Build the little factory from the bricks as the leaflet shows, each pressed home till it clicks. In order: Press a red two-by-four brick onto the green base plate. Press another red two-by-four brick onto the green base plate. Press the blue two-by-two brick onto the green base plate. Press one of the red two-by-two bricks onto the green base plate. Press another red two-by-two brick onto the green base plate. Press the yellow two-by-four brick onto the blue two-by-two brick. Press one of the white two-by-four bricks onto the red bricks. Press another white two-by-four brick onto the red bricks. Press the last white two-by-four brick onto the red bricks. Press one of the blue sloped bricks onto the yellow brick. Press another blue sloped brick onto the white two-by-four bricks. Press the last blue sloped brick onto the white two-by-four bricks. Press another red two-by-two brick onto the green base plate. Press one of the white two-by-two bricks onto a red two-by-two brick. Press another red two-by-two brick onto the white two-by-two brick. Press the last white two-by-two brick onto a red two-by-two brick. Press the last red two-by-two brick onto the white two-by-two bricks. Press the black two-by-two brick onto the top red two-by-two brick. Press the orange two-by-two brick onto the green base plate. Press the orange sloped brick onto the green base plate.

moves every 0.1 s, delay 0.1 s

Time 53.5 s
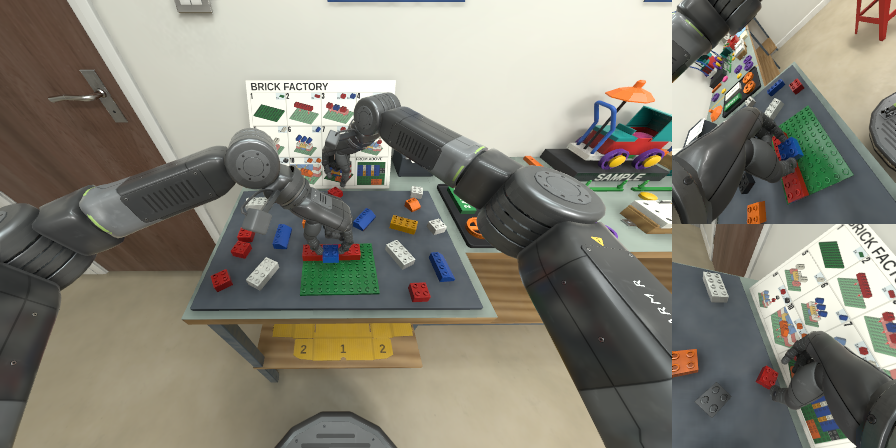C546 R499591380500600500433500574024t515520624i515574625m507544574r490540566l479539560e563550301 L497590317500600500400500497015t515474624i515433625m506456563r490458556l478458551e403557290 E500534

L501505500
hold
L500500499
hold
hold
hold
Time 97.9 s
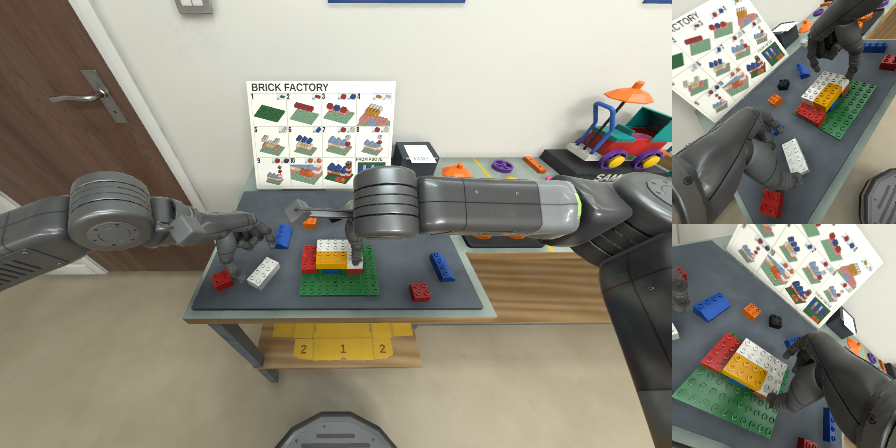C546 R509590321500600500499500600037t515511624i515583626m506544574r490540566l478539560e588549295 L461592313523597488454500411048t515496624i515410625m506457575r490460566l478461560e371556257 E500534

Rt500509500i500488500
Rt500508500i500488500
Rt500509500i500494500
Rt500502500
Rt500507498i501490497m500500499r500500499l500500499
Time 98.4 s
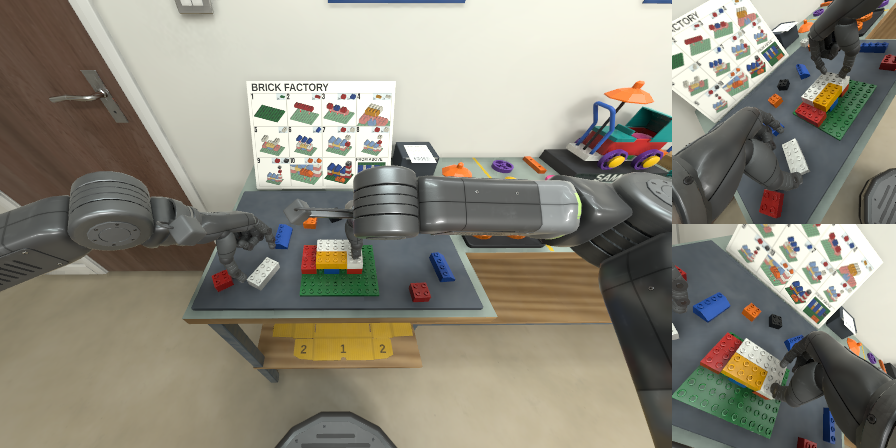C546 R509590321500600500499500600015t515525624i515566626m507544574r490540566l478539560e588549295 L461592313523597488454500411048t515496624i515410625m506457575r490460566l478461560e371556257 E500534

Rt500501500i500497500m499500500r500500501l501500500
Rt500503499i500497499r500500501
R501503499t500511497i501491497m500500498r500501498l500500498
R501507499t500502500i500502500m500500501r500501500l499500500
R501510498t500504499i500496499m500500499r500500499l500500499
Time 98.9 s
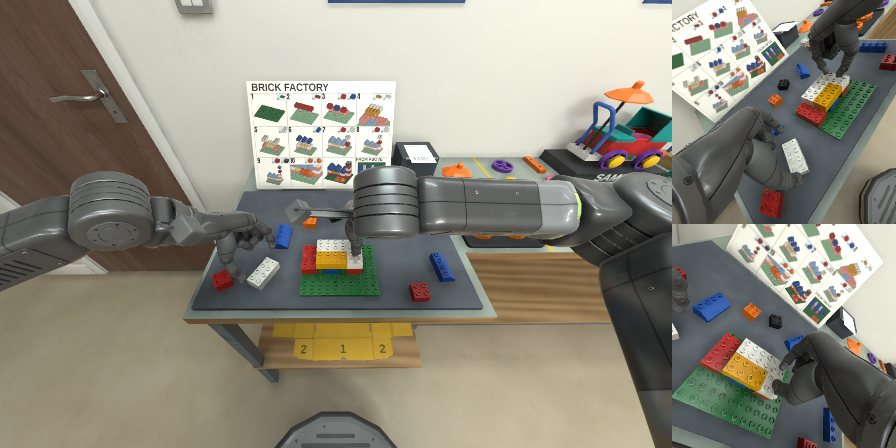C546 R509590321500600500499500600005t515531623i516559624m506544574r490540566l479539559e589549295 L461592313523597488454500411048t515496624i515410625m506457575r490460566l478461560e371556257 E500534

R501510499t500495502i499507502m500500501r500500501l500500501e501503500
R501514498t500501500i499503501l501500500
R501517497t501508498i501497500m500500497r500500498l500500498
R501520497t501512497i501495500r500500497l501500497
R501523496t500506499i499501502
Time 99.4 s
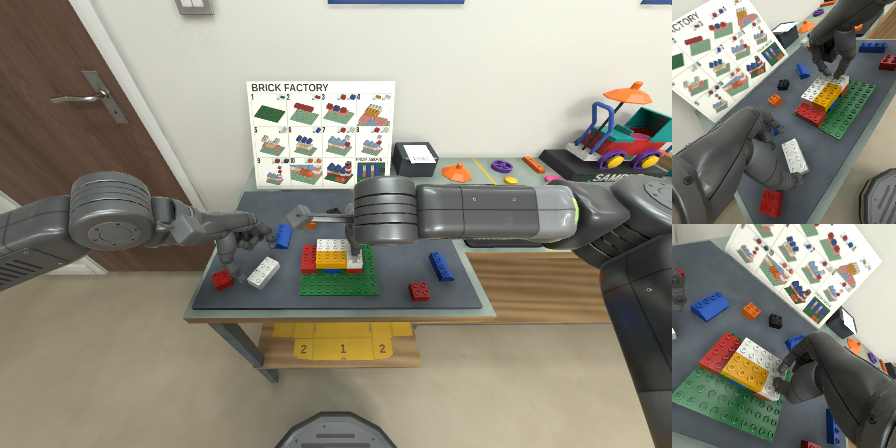C546 R509592322499600503500497600001t516533623i517554621m506544573r490541565l479539559e589550295 L461592313523597488454500411048t515496624i515410625m506457575r490460566l478461560e371556258 E500534

Rt499505499i499503502m500500497r500500497l501501498
Rt500502499i499507503m500500497r500500497l501501498
Rt500499500i499508504m500500497l500500498
Ri499509504m500500497r500501498l500501498
Rt500501500i499507504m500500499
R501516496t500500501l500501500 L501504501
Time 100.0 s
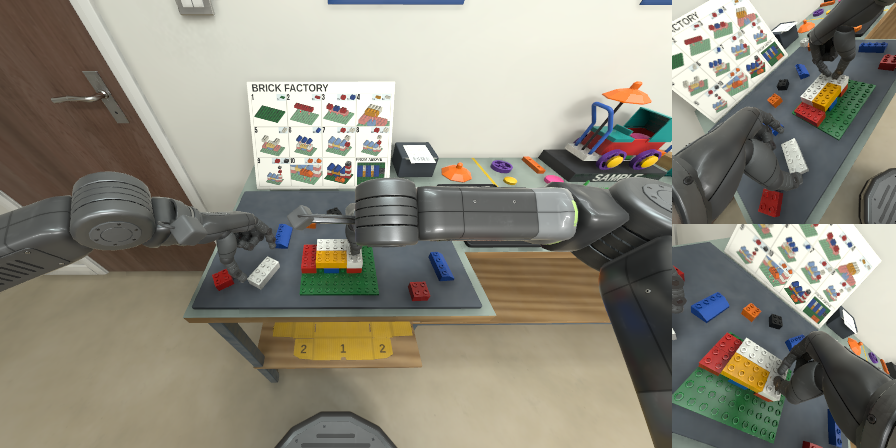C546 R509592323499600503500497600000t516534623i518551620m506544567r490541560l479540554e589550296 L461592313523597488454500411048t515496624i515410625m506457575r490460566l478461560e371556258 E500534

R501505496t500497501i498511505m500499503r500500502l500500502 L501513502
R501499496t499494501i497514505m500499505r500499505l500500503 L501521501
Rt500493501i498514504m500501504r500500504l500500503 L501521500
Ri498515504m500501504r499501503l500500502 L501516499500500500500e499502498
R502501499t500496501i498514503m500500502r500500502l500500502 L501510499
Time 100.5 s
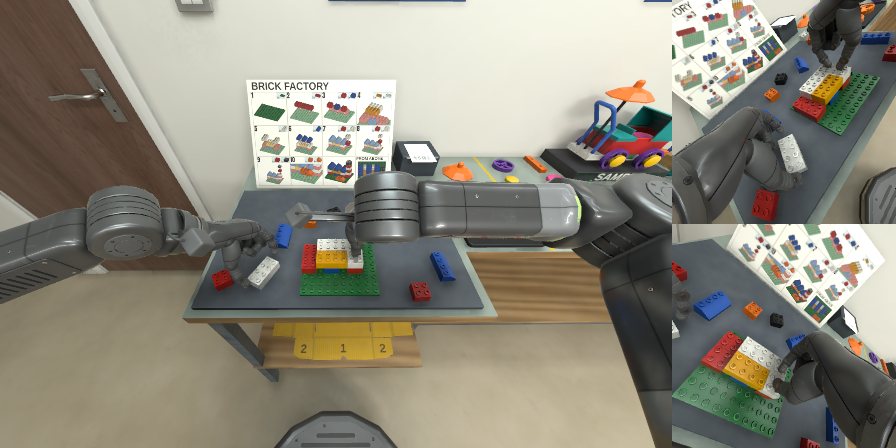C546 R509591321500600500500500600005t515531624i516557623m506543571r490541563l479541556e589549295 L461598313523597488454500411048t515496624i515410625m506457575r490460566l478461560e371558257 E500534

Rt500496501m500500502 L501505499t500494500i500505500
R501498499t500495501i499503500m500500501r500499501l500499501 L500503499
R501495499t500494501m500500501r500499501 Lt500494500i500505500
R501490499l500499501 L501501499t500495500i500505500
R502487503500503501500t500495501i500500501 L501499499t500497500i500503500
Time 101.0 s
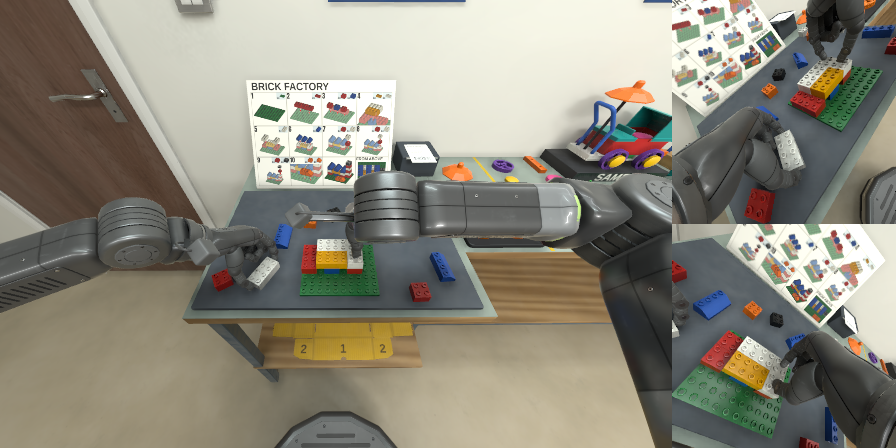C546 R509591321500600500499500600012t515529624i515567625m506544574r490540566l478540558e589549295 L461602313523597488454500411041t515491624i515414625m506457575r490460566l478461560e371558256 E500534

R504484512500507501500t500500501i500499500 L501498499t500492500i500508500m500500498r500500498l501500499
R509486528500516500500t500502500i500498500e493489502 L501495499t501486499i501513499m500500497r500500497l501500497
R513491545500525500500 L501490499t501485499i501515499
R517500557500532500500t500497499i500504500 L506483501500497500500t501484499i502515499m500500497r500500497l501500497
R518508561500535500500t500490500i500510500 L516477504500491500500m501500497r500500497l501500498
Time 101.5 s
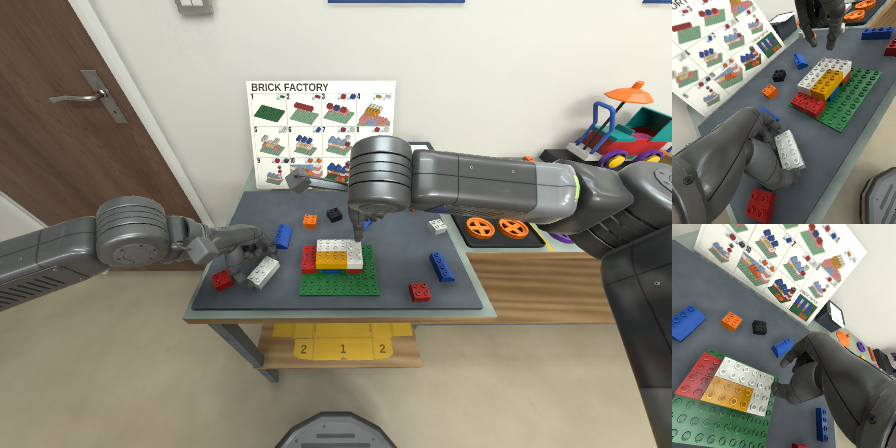C546 R512585331500600500518500598014t515526625i515567626m506544574r490540566l478539559e586545296 L461600313523597488454500411038t515490624i515416625m506457572r490460564l479461557e371558256 E500534

R516512554501531500500t500485500i500515500 L533472509500482500500m501500497r500500497l500500498e524497540
R513514539501523500500t500482500i500517500 L552469515500470500500i501515499m500500497r500500497l500500498e547496565
R508513522501513500500t500486500i500514500 L557472516500467500500
R505509509 L547480513501473500500m500500497r500499497l500499498
R501504501 L528491507501484500500
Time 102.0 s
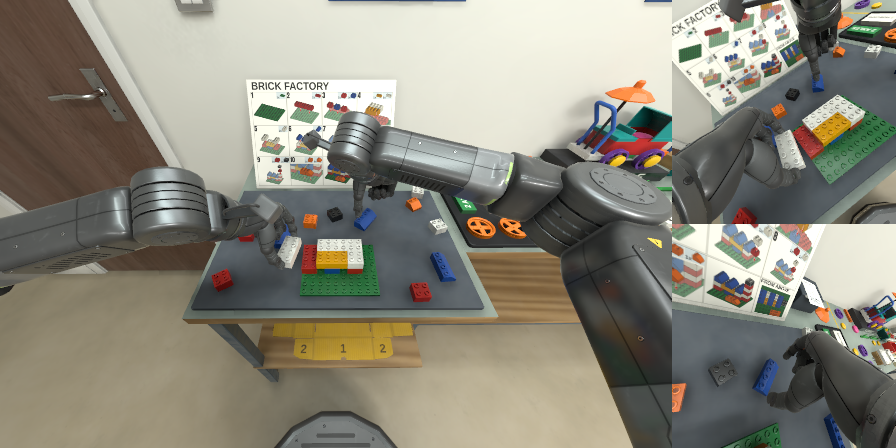C546 R519590352500600499558501581043t515507625i515587626m506544574r490540566l478540559e576548299 L478588318526597496486500401038t515490624i515416625m506457568r490460560l479461554e386555277 E500534

L511502502500493500500m500500497l500499498
L502506500r499499498
L499507499
L500505499m500499498l500499499
hold
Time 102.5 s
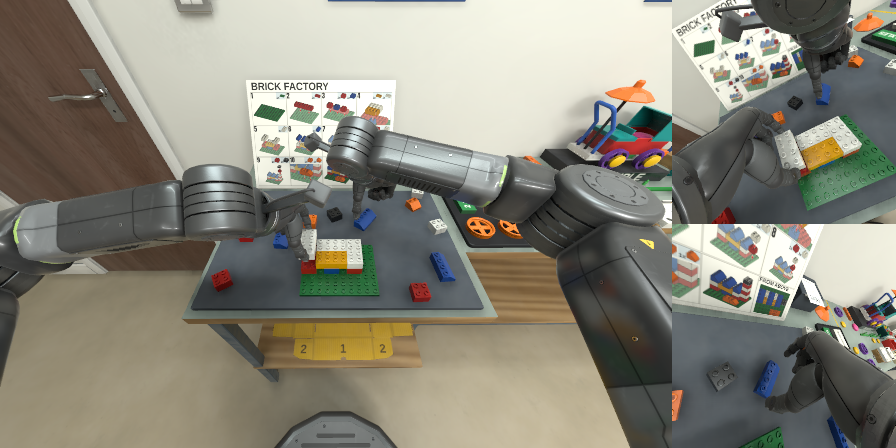C546 R518592353500600500559500581048t515504625i515590626m506544574r490540566l478540559e576549299 L485587320526597500500500400038t515490624i515416625m506457564r490458557l479459552e395554285 E500534

Lt502485499m500499499r500498499
hold
hold
hold
hold
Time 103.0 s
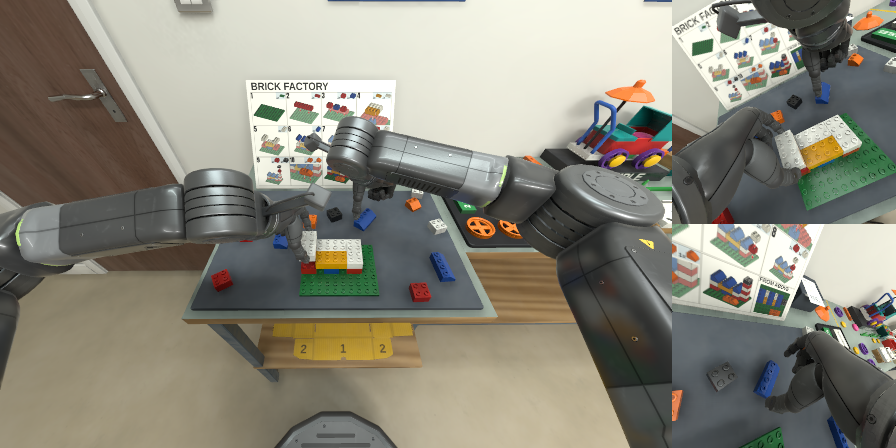C546 R518592353500600500559500581048t515504625i515590626m506544574r490540566l478540559e575549299 L485588320526597500500500400039t516490624i515416625m506455563r490457556l478458551e394555285 E500534

hold
L500503499
L500507498
L500511498
L501512499
L502510499
L502508499
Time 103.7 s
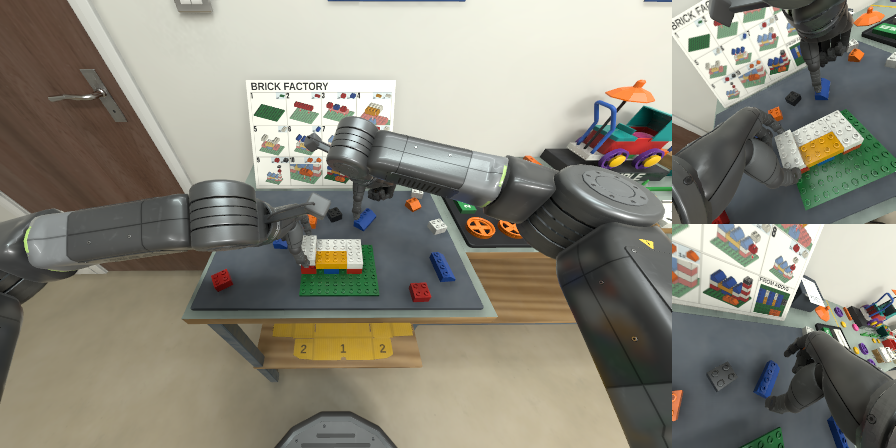C546 R518592353500600500559500581048t515504625i515590626m506544574r490540566l478540559e575549299 L484592320526597500500500400039t516490624i515416625m506455563r490457556l478458551e394557284 E500534

L501504499
hold
hold
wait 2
L501504499t502476497i502524497m500500501r500500501
L501508498t502468494i503532494
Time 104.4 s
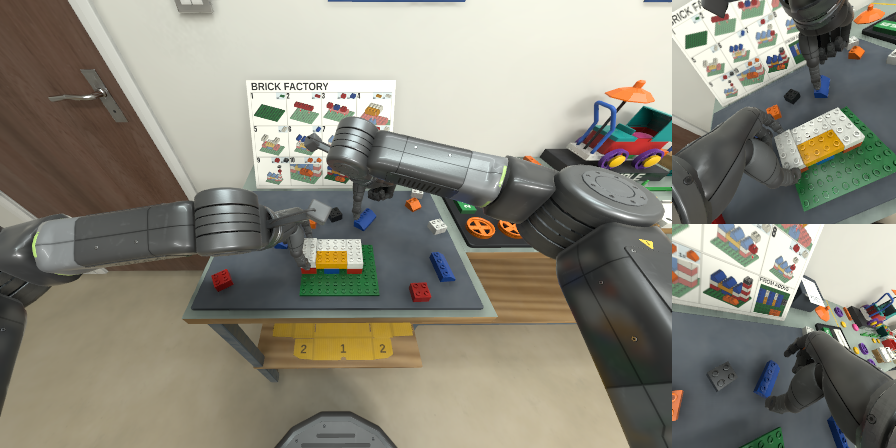C546 R518592353500600500559500581048t515504625i515590626m506544574r490540566l478540559e576549299 L485594320526597500500500400039t515490624i515416625m506455563r490457556l478458551e394558284 E500534

L500512498t502467493
L500515498t502466493i503532493m500500499r500500499
Li503533493
hold
hold
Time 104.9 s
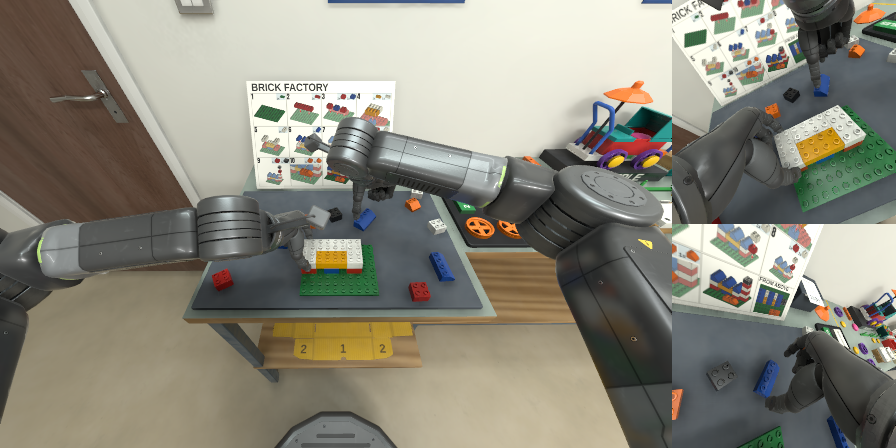C546 R518592354500600500559500581048t515504625i515590626m506544574r490540566l478540559e575549300 L485596321526596501500501400038t516489624i516417625m506455563r490457556l478458551e394560284 E500534

hold
R501509500e500501500 L501505498
R502518500 L501501498t501474496i502525496
R502523499 L501500498t500491500i500509500
R501520499 L501500498t500501500i500499500
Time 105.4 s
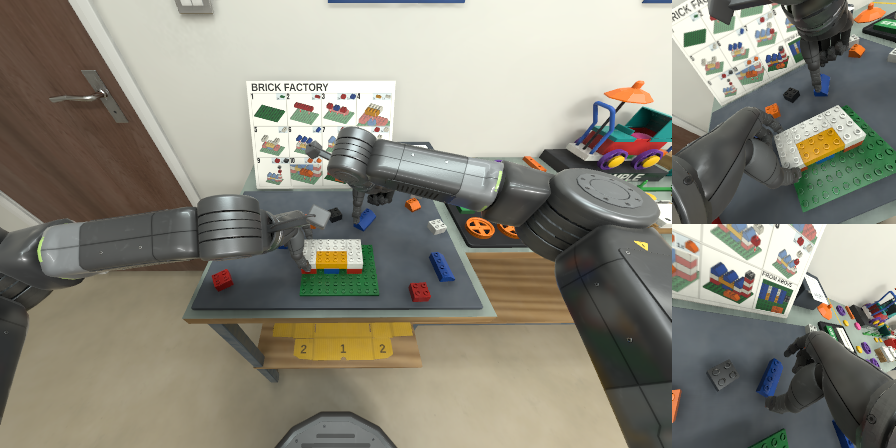C546 R519597354500600500559500581048t515504625i515590626m506544574r490540566l478540559e576550299 L485596321526597500500500400038t516489625i516417625m506455562r490457556l478458551e394560284 E500534

R500513498 Lt500501500i500499500
R500507499t500501500i500499500 L500499498t500501500i500498500
R501503499t500507500i500493500 Lt500502500i500499500
R501502499t500503500i500501500 L500496499t500506500i500496500m500500502r500501501l500501501
Rt500504500i500497500m500500499r500500499l501500500 L501492499i500494500m500501506r500501502
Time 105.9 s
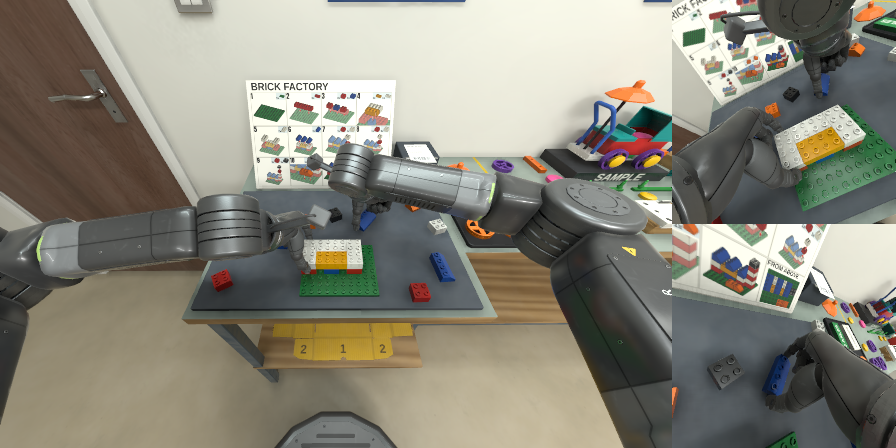C546 R519602353500600500559500581043t515507625i515586626m506544574r490540566l478540559e576554299 L484596320526597500500500400043t516492625i515413625m506455562r490457556l478458551e394560284 E500534

Rt500499500m500499500r500501500 L499486499t499504500i500496500r500502506l501502505e499490500
Rt500503500i500493500 L492480502500501501500t499501500i500499500m500500506r500501504l501501504
R500497499i500497500m500500501 L480477507500502503500i500501500m500500506r500503504
R500492499t500499500i500502500 L462478515500504506500m500500505r500502503l500500502
R499486497t500504500i500497500m500500499r500500499 L446481521501505509500i500501500r500501503
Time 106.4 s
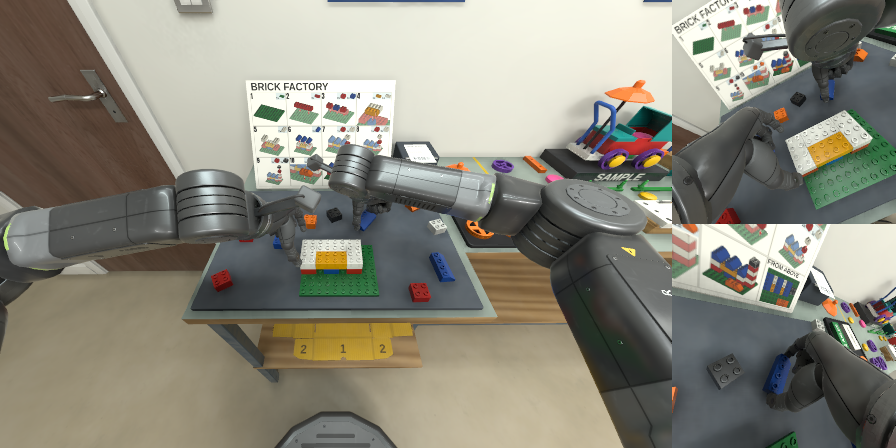C546 R519602353500600500559500581041t515508625i515585626m506543574r490541566l479540559e576554299 L479588322523597499498500400049t515497625i515409625m506456572r490460562l479460555e392555282 E500534

R494479490500495500500t500509499i501490499m500500497r500500497l500500498 L436487524501506511500r500500502l500500502
R487473480500489500500t500514499i501485499 L435492524501507511500m500500501r500500502l500500502e473494469
R476467462500479500500i501487499m500500497r500500497l500500497e505481498 L436496524501507511500r500500502e476496470
R467465447500471500500t501516499i501485499m500500497r500500497e504480497 L440498522501506510500r500499501l500500502e481498475
R462469439500467500500m500500497l501501498e501483498 L454500517501505508500r500499501e488501483
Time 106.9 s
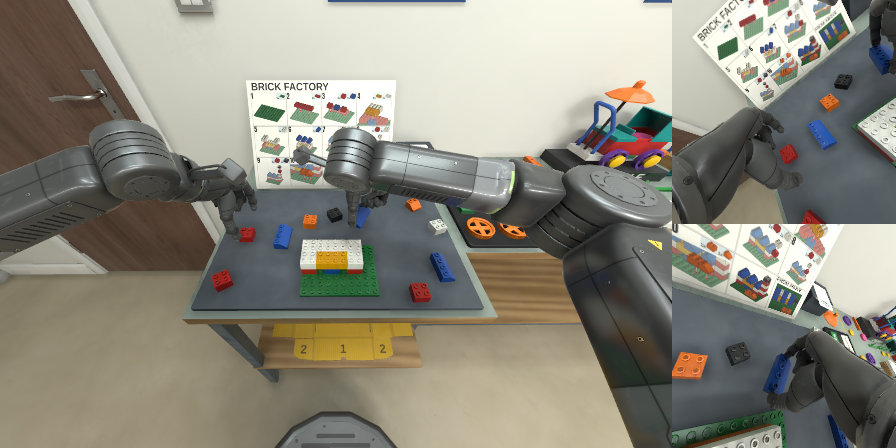C546 R512590343500600500543500590039t515510624i515583625m506543571r490540563l479540556e577549298 L449584334506600499488500401049t515497625i515410625m506456574r490461565l478461558e378552268 E500534

R462476440500467500500m500500497r500500497l501501498e497488500 L469502511501503506500l501500501e493502489
R471488452500474500500m500500497l500501498 L486506506501502503500e496504495
R481498468499482500500m500500497r500500497l500500498 L495507502e498503497
R491503484499491500500 L501508500
R496503493m500500497r499501498l500500498 L502504499
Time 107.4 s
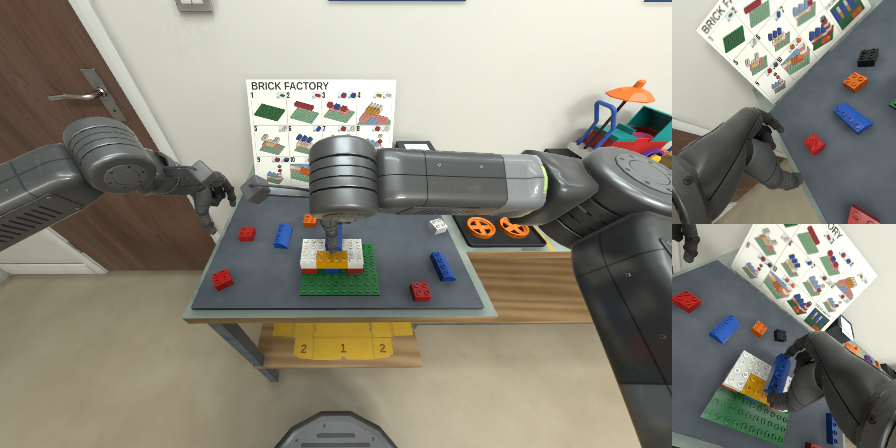C546 R498583321500600500501500600039t515510625i515583626m506544566r491540559l479541553e577543298 L437586338500600500484500401049t515497625i515410625m506456574r490460566l479461560e375553263 E500534

R500503498
L501500499
Rm500501499r500501499l500501499
hold
hold
Rr500501499
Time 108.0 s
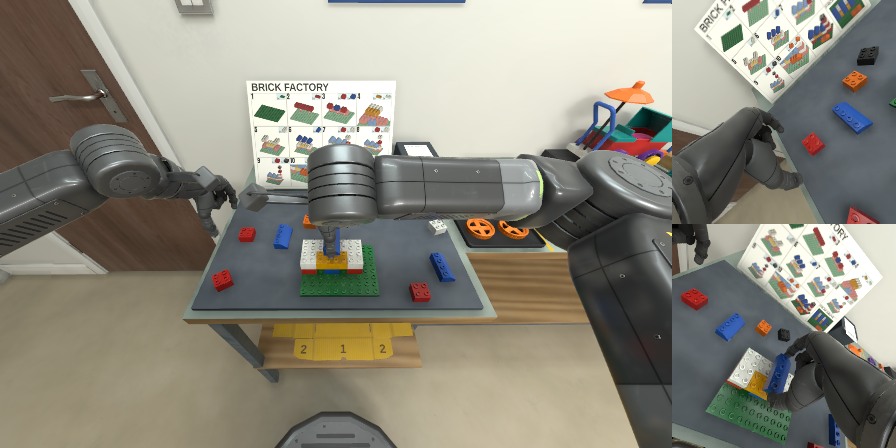C546 R497584321500600500500500600039t515510625i515583626m506545563r490542556l478542551e576544299 L437588338500600500484500401049t515497625i515410625m506456574r490460566l479461560e375553263 E500534

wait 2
R500504499
R500509499
R500513499
R501513499
R501511499
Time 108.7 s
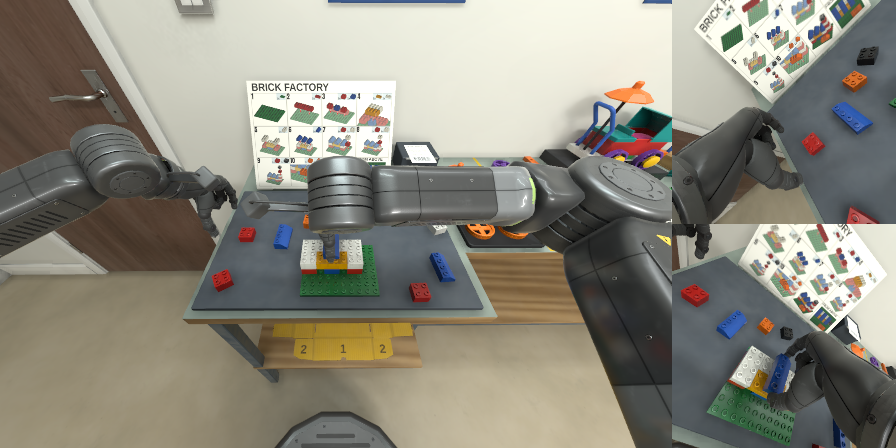C546 R497588321500600500500500600039t515510625i515583626m506545563r490543556l478542551e576546299 L437588338500600500484500401049t515497625i515410625m506456574r490460566l479461560e375553263 E500534

R501508499
R501504499
hold
hold
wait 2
R501505499t503524497i502477497
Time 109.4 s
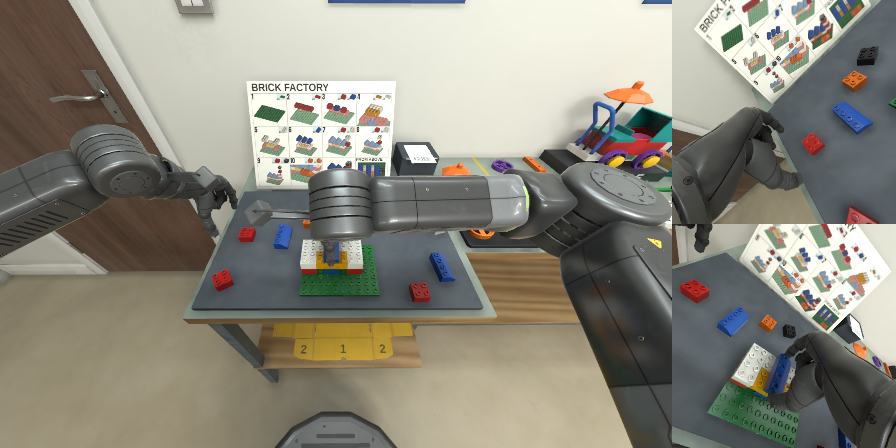C546 R497591321500600500500500600039t515510625i515583625m506545563r490543556l478542551e576548299 L437588338500600500484500401049t515497625i515410625m506456574r490460566l479461560e375553263 E500534

R501508499t504533494i503469494
R501512498t504533493i503469493
R501516498t504534493i504468493
Ri503468493
Rt503533493
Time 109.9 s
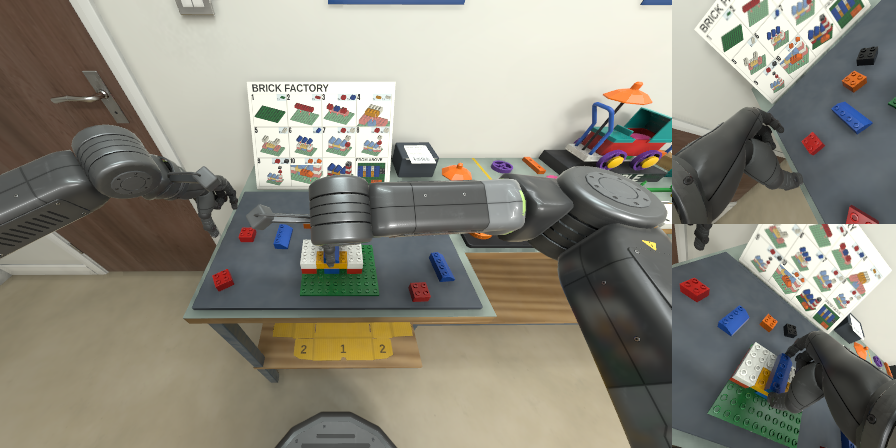C546 R497593322500600501500499600038t515511624i515582625m506545563r490543556l478542551e576549300 L437588339500600500484500401049t515497625i515410625m506456574r490460566l479461560e375553263 E500534

R501509498
hold
hold
R502502498
R502499499t501524497i503476497
